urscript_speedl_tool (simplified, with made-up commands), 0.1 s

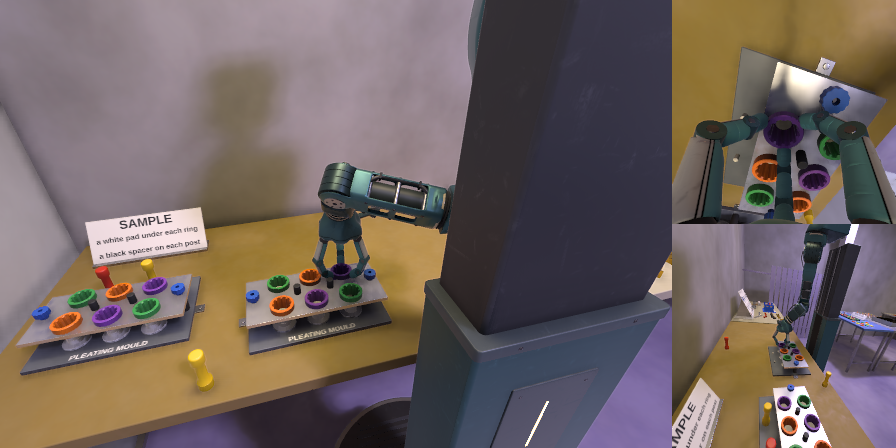R -3 442 580, 0 100 0, 3 0 -100, 42, tips 0 -30 152, 25 14 152, -26 15 152. Base. Camera 511, -2 49 87, 100 3 0

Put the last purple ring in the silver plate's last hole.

speedl(in_tool([0.000, 0.000, 0.000, 0.00, 0.00, 0.00]), a=5)
rq_move(207)
set_thumb([0.000, -0.067, 0.032])
set_index([0.070, 0.040, 0.040])
set_middle([-0.078, 0.049, 0.040])
set_base([0.000, 0.000, 0.00])
